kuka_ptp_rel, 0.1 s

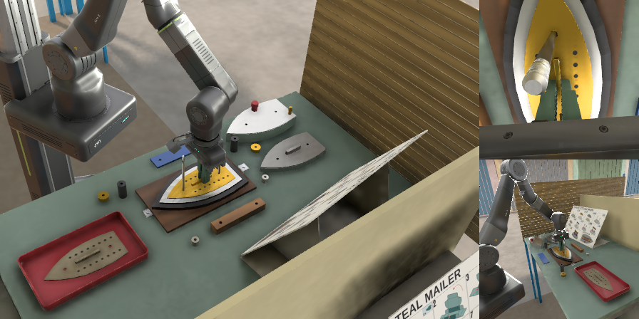R joints 2 41 92 0 47 113, 532 -78 38, 0 0 -100, -91 41 0, 5. Torso joints 460. Base. Camera 1009 -903 1036, -30 65 -70, 87 48 7

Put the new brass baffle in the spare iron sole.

GRIP(24.4)
